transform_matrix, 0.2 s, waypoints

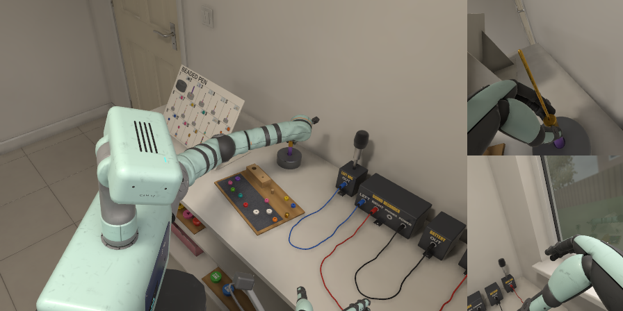R 436 -111 437, 36 82 -44, 93 -30 21, 81, tips 13 -10 103, 18 89 104, 3 90 105. L 413 776 106, 30 36 -88, 78 -63 0, 16, tips 13 -23 105, 20 -52 105, 6 -52 106. Base. Camera 318 -456 981, -8 78 -62, 99 10 0
right matrix: -0.041 0.931 0.362 0.436 0.491 -0.297 0.819 -0.111 0.870 0.211 -0.445 0.437; gripper: 0.081; thumb: 0.013 -0.010 0.103; index: 0.018 0.089 0.104; middle: 0.003 0.090 0.105
left matrix: 0.552 0.780 0.296 0.413 0.689 -0.626 0.365 0.776 0.470 0.003 -0.883 0.106; gripper: 0.016; thumb: 0.013 -0.023 0.105; index: 0.020 -0.052 0.105; middle: 0.006 -0.052 0.106
base: 0.000 0.000 0.000

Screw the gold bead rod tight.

right matrix: -0.039 0.930 0.364 0.434 0.491 -0.300 0.818 -0.111 0.870 0.211 -0.445 0.438
left matrix: 0.680 0.637 0.363 0.412 0.563 -0.771 0.297 0.777 0.469 0.002 -0.883 0.106; gripper: 0.013; thumb: 0.013 -0.026 0.104; index: 0.021 -0.052 0.105; middle: 0.006 -0.049 0.105
